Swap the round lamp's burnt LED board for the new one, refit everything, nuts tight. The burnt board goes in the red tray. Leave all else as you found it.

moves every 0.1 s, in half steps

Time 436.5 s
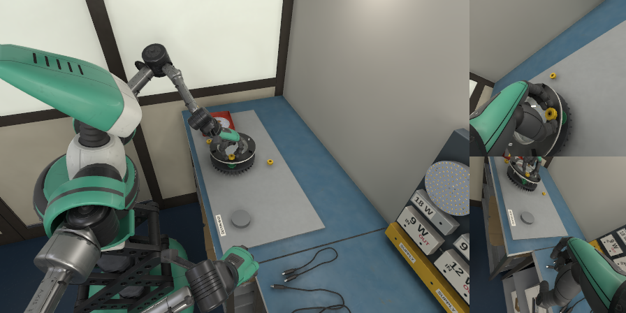C542 R497662324500600500549500587029t516516607i516578607m506543574r490540566l479539560e411628270 L495674448500600500410500456028t515474624i524431625m507431625r490460565l479461559e425604506

Lt500500501i500501501m500502501r500500501
Lt500496500i500505500m500505500
Li500506500m500505500
Lt500495500i500507500m500506500
Li500506500m500501500
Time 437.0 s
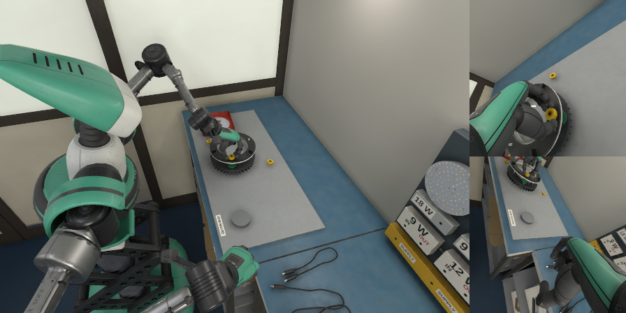C542 R497662324500600500549500587029t516516607i516578607m506543574r490540566l479539560e411628270 L495674448500600500410500456021t515472624i524436626m506435626r490460566l479461560e425604506

Lt500497500i500501499m500500499
Lt500494498i499504498m500505498r500500499l500500499
Lt501489496i499507497m499508497r500500497l501500497
L500500500500502500500t501488496i499509498m499509497
L500498500500512500500r500500497l501499497
L499498502500524500500m500507498r500500497l501500497
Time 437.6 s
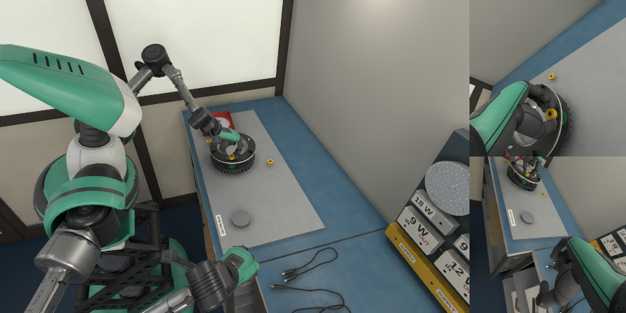C542 R497662324500600500549500587029t516516607i516578607m506543574r490540566l479539560e411628270 L495674448500600500408500462017t516470624i524438626m506437625r490460563l479460556e425604506

L497498501500540500500t501488497r500500497l500500498
L497500501499552502500r500500497l500500498e461514528
L497500501499556502500t498487496r500500497l500500498
L497500501500554500500t496485495i498510496m500507497l500499498
L498500499498542499500t495484495i498511496r500499498l500499498
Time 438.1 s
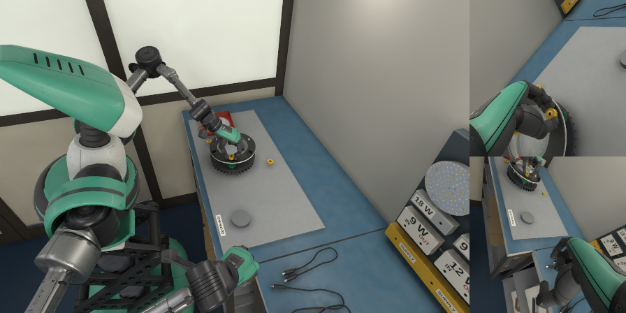C542 R497662324500600500549500587029t516516607i516578607m506543574r490540566l479539560e411628270 L495674448500600500400500502016t520469624i524438626m506438625r490460559l479460553e416608513

L497498501498528499500t494483494i498511496m500508496
L499498502500522500500r500499498l500499499
L499500502500520500500t493485495r500499499l500499499
L498498499500496500500t491485495m501508497
Lr499499499
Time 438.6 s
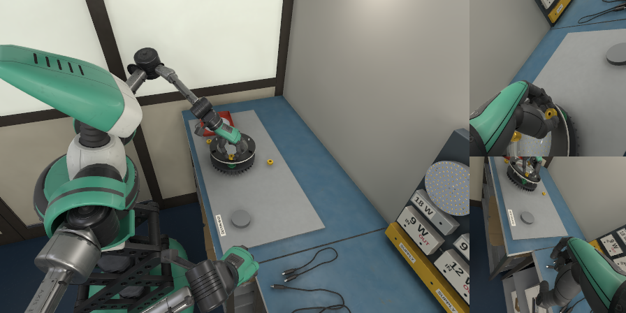C542 R497662324500600500549500587029t516516607i516578607m506543574r490540566l479539560e411628270 L495674448500600500401500516015t520468623i524438625m505437625r490458557l478459551e413610515

hold
L499500502t490485495r499499499
hold
Lt492489496i499507498m500506498r500499500
Lt498497499i500502499m500502499r501500500
Lt500501500i500499500m500499500r500501500
Lt500501500i500499500m500499500
Lt499502500i500498500m500498500
